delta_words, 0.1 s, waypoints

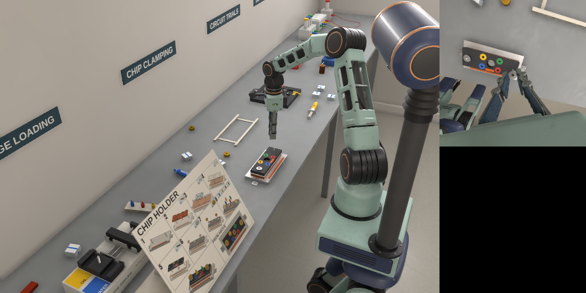R 179 884 1446, 0 100 0, -3 0 100, 20. Base. Camera 1011, -2 55 84, 100 4 0

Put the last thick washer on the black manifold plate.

R left 2 down 16 tipaway 0 close 4 B500500500
